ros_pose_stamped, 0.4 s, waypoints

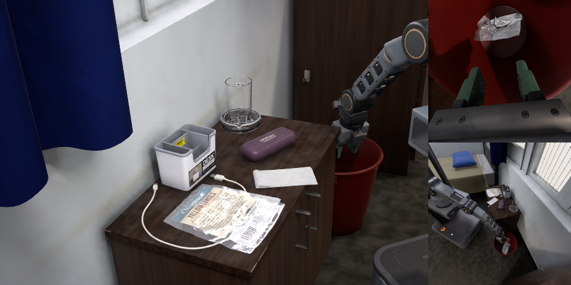R 644 49 289, 26 2 -97, 9 -100 0, 50. Camera -606 828 1106, 84 -25 -47, -32 -95 -6
pose: {position: {x: 0.6438, y: 0.0494, z: 0.2892}, orientation: {x: -0.990, y: -0.047, z: -0.129, w: 0.005}}
gripper: {position: 0.0497}

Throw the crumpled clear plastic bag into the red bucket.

pose: {position: {x: 0.6378, y: 0.0495, z: 0.3056}, orientation: {x: -0.991, y: -0.049, z: -0.126, w: 0.005}}
gripper: {position: 0.0541}
